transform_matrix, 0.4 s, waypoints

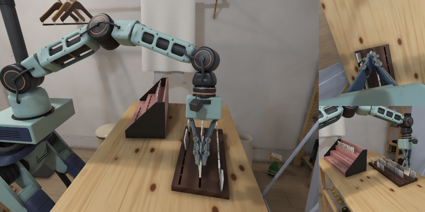R 683 -148 112, 0 -24 -97, -100 3 0, 4. Base. Camera 647 -646 482, -15 91 -38, 99 15 -3
matrix: -0.033 -0.999 -0.005 0.683 -0.970 0.033 -0.242 -0.148 0.242 -0.004 -0.970 0.112; gripper: 0.004
base: 0.000 0.000 0.000

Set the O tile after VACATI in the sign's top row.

matrix: 0.311 -0.950 -0.010 0.658 -0.933 -0.303 -0.194 -0.103 0.182 0.070 -0.981 0.194; gripper: 0.000
